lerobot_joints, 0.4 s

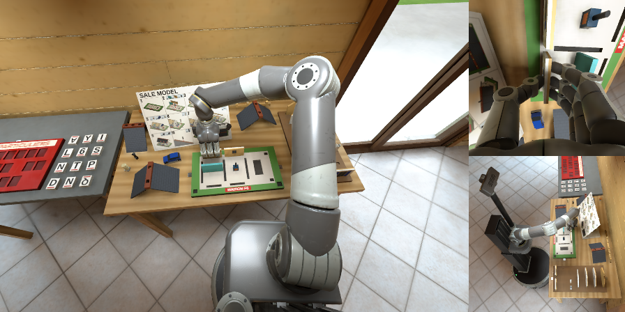R joints 8 57 55 97 -68 72 -143, 530 282 67, -11 -2 -99, -99 -12 11, 5, tips 0 -16 176, 30 13 178, 0 13 178, -30 13 178. Torso joints 767. Base. Head 1 57. Camera 10 158 810, 55 1 -83, 2 -100 0
{"j1.pos": 8.4, "j2.pos": 56.7, "j3.pos": 55.5, "j4.pos": 96.6, "j5.pos": -68.5, "j6.pos": 72.3, "j7.pos": -143.1, "grip.pos": 3, "thumb_x.pos": 0.0, "thumb_y.pos": -15.7, "thumb_z.pos": 175.6, "index_x.pos": 30.3, "index_y.pos": 12.8, "index_z.pos": 177.7, "middle_x.pos": 0.0, "middle_y.pos": 12.7, "middle_z.pos": 178.1, "ring_x.pos": -30.3, "ring_y.pos": 12.9, "ring_z.pos": 177.6, "t1.pos": 767.5, "forward.pos": 0.0, "left.pos": 0.0, "turn_left.pos": 0.0, "pan.pos": 1.3, "tilt.pos": 56.6}

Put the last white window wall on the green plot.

{"j1.pos": 8.4, "j2.pos": 56.7, "j3.pos": 55.5, "j4.pos": 96.6, "j5.pos": -68.4, "j6.pos": 72.3, "j7.pos": -143.1, "grip.pos": 11, "thumb_x.pos": 0.0, "thumb_y.pos": -23.3, "thumb_z.pos": 175.7, "index_x.pos": 30.3, "index_y.pos": 19.8, "index_z.pos": 177.8, "middle_x.pos": 0.0, "middle_y.pos": 20.3, "middle_z.pos": 178.1, "ring_x.pos": -30.3, "ring_y.pos": 19.9, "ring_z.pos": 177.7, "t1.pos": 767.4, "forward.pos": 0.0, "left.pos": 0.0, "turn_left.pos": 0.0, "pan.pos": 1.3, "tilt.pos": 56.6}
